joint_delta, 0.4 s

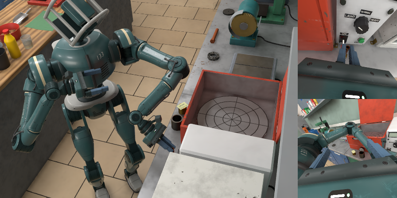R joints 46 32 -25 144 -94 54 9, 284 12 362, 8 99 -8, 99 -8 -7, 110. L joints 91 28 -112 103 -145 95 119, 561 190 94, 68 48 -55, 57 -82 0, 11. Torso joints 433. Camera 1398 -199 1254, -69 26 -68, 42 90 -8

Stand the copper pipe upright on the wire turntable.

R506499501499501502505500 L591539541600582566470489 T497
